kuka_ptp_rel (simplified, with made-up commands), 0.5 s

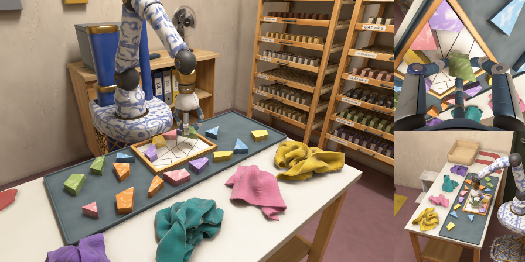R joints -20 13 -12 120 4 47 -12, 430 67 83, 1 1 -100, 95 31 1, 44, tips 0 -30 146, 27 16 146, -26 15 146. Torso joints 496. Base. Camera 1124 -415 531, -70 53 -48, 60 80 -1

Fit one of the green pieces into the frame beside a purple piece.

PTP_REL {A1 4.32, A2 -1.83, A3 -9.48, A4 5.17, A5 2.27, A6 -3.02, A7 26.48}
GRIP(29.5)
